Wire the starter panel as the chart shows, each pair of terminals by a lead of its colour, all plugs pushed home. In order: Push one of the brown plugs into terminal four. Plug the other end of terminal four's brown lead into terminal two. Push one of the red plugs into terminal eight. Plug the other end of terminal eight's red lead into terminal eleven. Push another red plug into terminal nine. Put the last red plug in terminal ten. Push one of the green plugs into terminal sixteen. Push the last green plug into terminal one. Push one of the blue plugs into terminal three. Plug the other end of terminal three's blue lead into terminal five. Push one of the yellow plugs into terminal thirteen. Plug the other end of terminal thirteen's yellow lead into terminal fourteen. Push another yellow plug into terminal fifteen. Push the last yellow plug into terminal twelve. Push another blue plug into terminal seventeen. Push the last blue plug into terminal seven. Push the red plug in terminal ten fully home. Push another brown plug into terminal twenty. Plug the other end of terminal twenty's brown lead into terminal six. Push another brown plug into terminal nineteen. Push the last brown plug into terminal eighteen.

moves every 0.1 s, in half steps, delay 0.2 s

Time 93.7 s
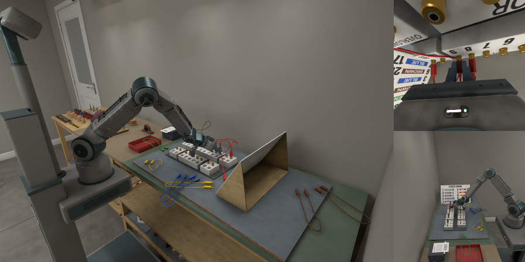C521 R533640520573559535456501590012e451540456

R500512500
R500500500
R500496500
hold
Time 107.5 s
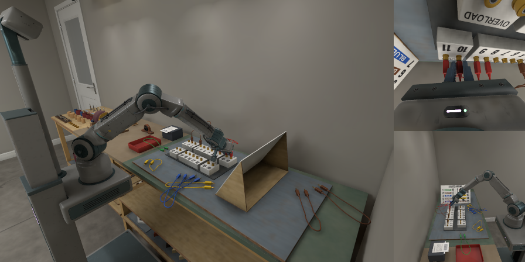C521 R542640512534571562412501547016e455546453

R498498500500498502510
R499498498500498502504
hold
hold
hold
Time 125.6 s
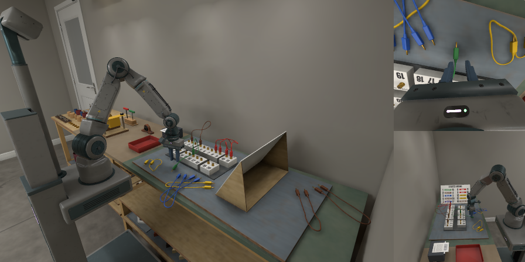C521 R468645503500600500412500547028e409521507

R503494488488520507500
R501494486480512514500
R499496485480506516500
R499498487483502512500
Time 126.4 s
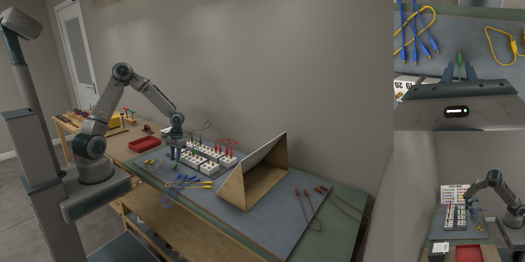C521 R469644499488598483419500559028e410528518

R500502500500504500500
hold
hold
hold
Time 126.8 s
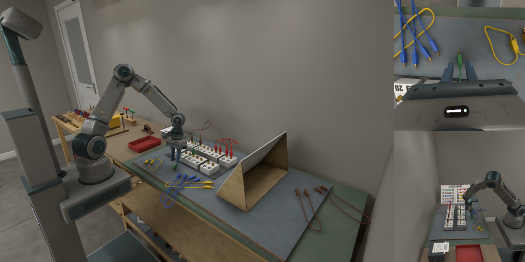C521 R469645499487598482421500561028e411529518

hold
R500508500490500508500
R500514500480500516500
R501520502472500522500e523564557
R500518500470500524500e525572557
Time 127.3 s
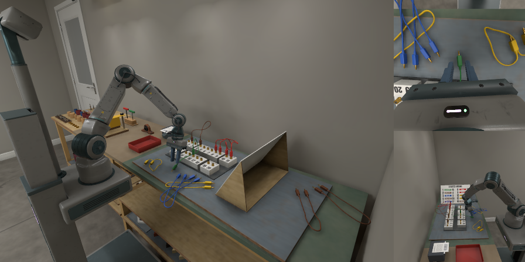C521 R469646499481595476421500561028e413533522

R500520498470500524500e527574550
R499520498472500522500e526570539
R494524492480500516500e520554527
R491526487487500509500e514536518
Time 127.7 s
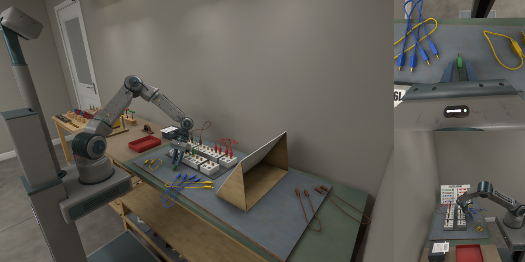C521 R468651499466583456421500561028e418549533

R492522490e508520508
R497516495e505510503
hold
hold
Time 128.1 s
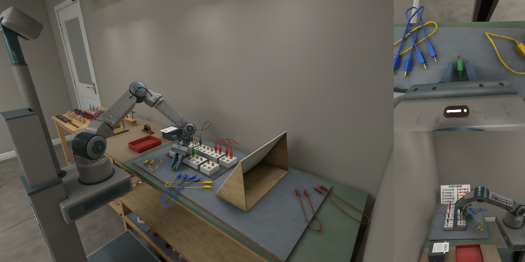C521 R467655497463579451421500561028e420554535

hold
R500504500500500500472
hold
hold
hold
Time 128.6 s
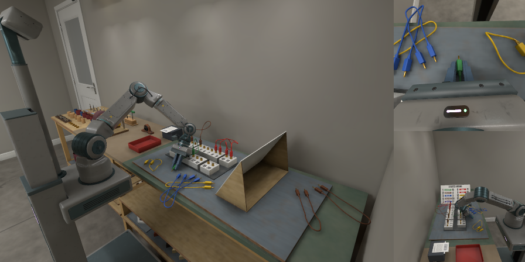C521 R467655497463579451421500561012e420554536

hold
hold
R501470504503500497500
R505438515506500493500
R512424538514498485500
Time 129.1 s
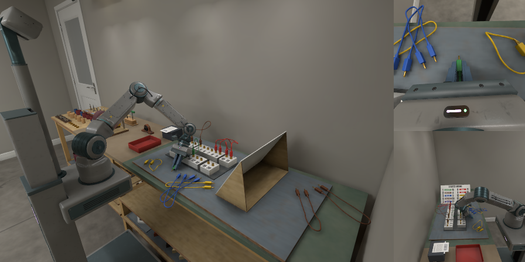C521 R467655497463579451421500561012e419552535

R519432558520498476500e447436479
R522438571523498471500e442440478
R523440575524498469500e444444474
R525442576524498469500e447448473
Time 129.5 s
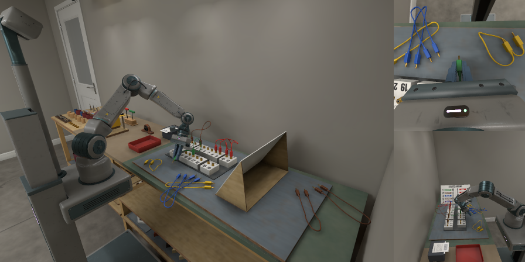C521 R470640507474588460420504560012e409539530

R525442574524498469500e451454474
R525440576524500469500e451460474
R525440576524500469500
R525442576524502469500
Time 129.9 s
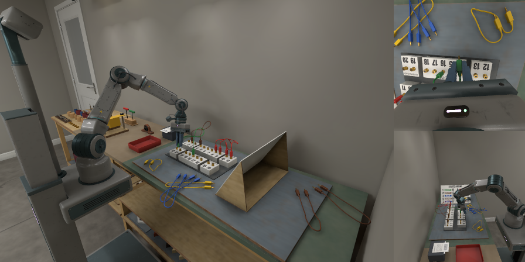C521 R475627523496597477421512561012e398529524

R525446578526502469500
R524458580527504472500
R522472579531504474500
R520492579534504479500e490490489
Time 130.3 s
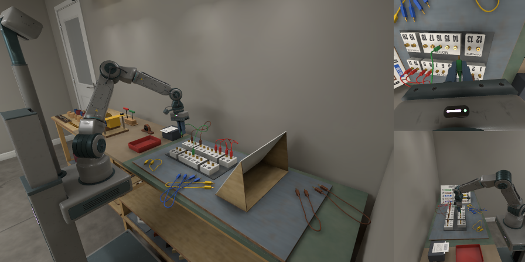C521 R480615540518598495425517564012e390523520

R518508578537504482500e502494492
R516524580539502485500e517496490
R513534575536500486500e530496487
R510552562531498489500e544502490
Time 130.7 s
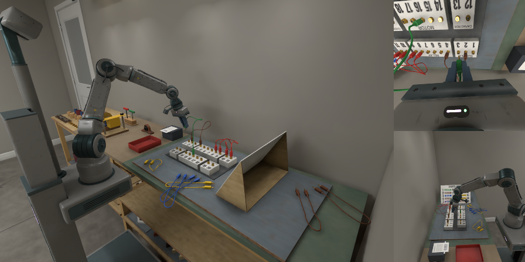C521 R484614557532593518430511571012e391522518

R507568547525498492500
R505568524514500495500
R502554507
R498538500
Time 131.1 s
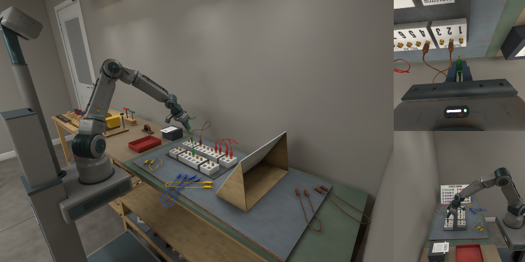C521 R486626569539585537430501572012e400523516

R498526500
R500516498
R500510500
R500506500
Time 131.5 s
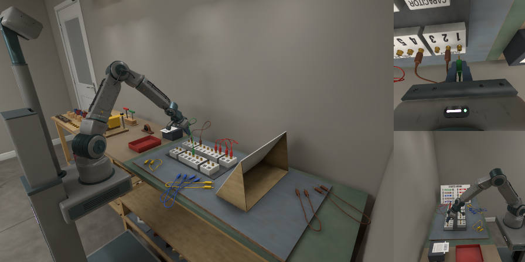C521 R486633569539584537430500572012e405525516

hold
R498502500
hold
R500500500
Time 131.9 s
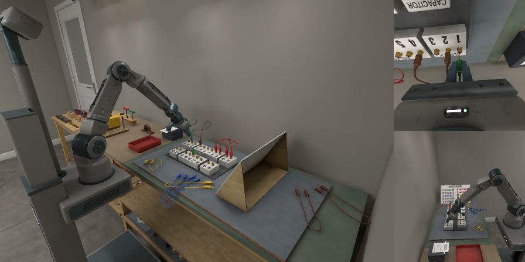C521 R486634569539584537430500572012e405525516

hold
hold
R500506502
R499510504
R500512502
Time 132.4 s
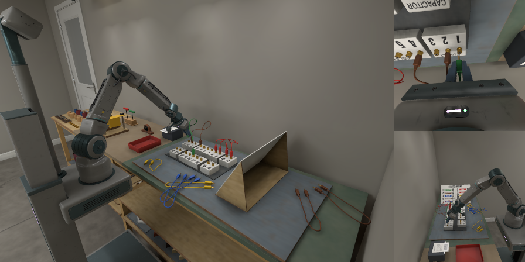C521 R486634569539584537430500572012e406525517

R500510500
R500512500
R500512500
hold
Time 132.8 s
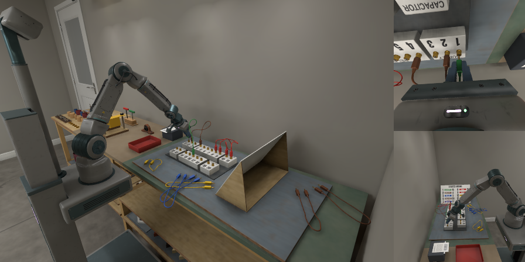C521 R486637570539584537430500572012e408526517

R500504500
hold
hold
R500512500
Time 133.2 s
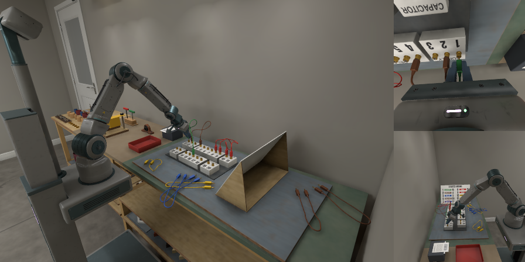C521 R486638570539584538430500572012e408526516

R500522500
R500528498
R500526498
R500528500e515512506
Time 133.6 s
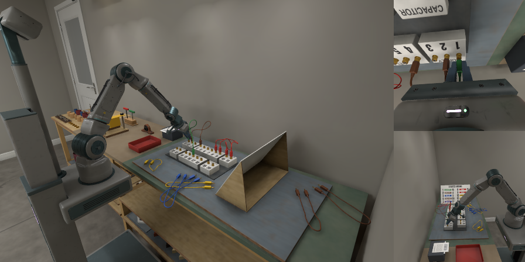C521 R486639570540584538430500572012e411526515

R500530500e510514511
hold
R500522500
R500508500
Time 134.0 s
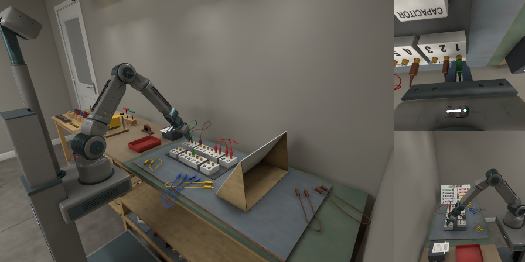C521 R486640570540583538430500572012e412527515

R500496500
R500494500
hold
hold
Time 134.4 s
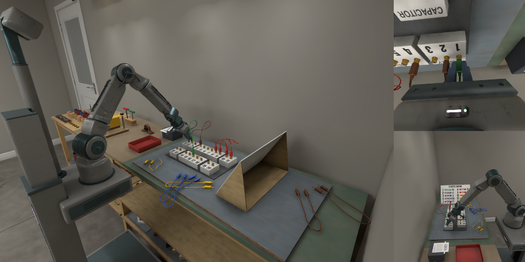C521 R486640570539584537430500572012e410527516

R500494498500500500510
R500494498500500500505
hold
hold
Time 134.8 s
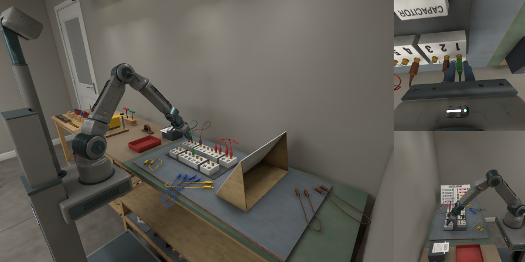C521 R486640569539584537430500572017e409527517

hold
hold
R487466487500502502500
R475432474501504506500
R470418464500510516500
